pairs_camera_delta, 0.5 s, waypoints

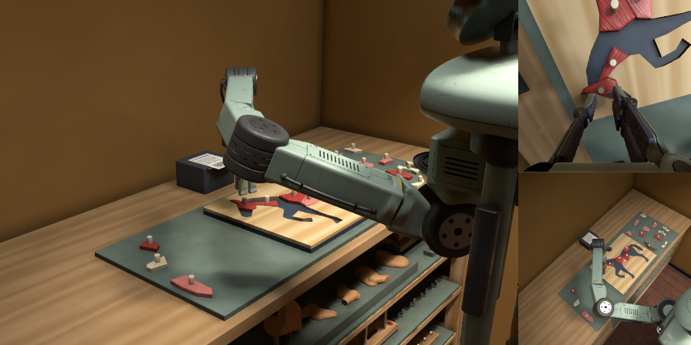R -37 28 1465, 1 94 34, 53 29 -80, 26. Base. Camera 617, 0 -94 -34

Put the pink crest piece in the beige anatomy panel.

position x=-44 y=+57 z=-162 rotation rx=-0.3 ry=-13.7 rz=-4.8 | base forward=+0 left=+0 turn_left=+0.0
